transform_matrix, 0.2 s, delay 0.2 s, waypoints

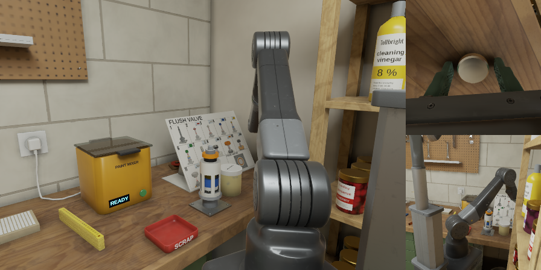R 526 -352 16, 0 0 -100, -98 19 0, 59. Base. Camera -262 316 417, 89 -40 -21, -41 -91 0
matrix: -0.186 -0.983 -0.002 0.526 -0.983 0.186 0.001 -0.352 0.000 0.002 -1.000 0.016; gripper: 0.059
base: 0.000 0.000 0.000

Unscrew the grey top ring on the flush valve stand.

matrix: -0.177 -0.984 -0.003 0.526 -0.984 0.177 -0.001 -0.350 0.002 0.002 -1.000 0.043; gripper: 0.042
